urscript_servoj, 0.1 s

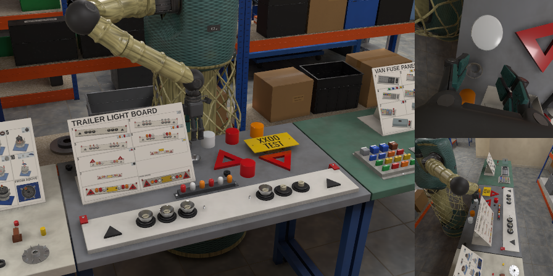R joints 102 46 40 135 -116 -56 5, 458 -187 80, 1 1 -100, 100 -2 1, 68. Torso joints 813. Base. Camera 2149 -792 1058, -81 32 -49, 36 93 1
servoj([1.7813, 0.8007, 0.7057, 2.3584, -2.0259, -0.9712, 0.0828])
rq_move(100)
set_torso([0.813])
set_base([0.000, 0.000, 0.0000])

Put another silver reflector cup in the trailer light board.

servoj([1.7674, 0.8431, 0.6635, 2.3719, -2.0826, -0.9640, 0.0777])
set_base([0.000, 0.000, -0.0002])
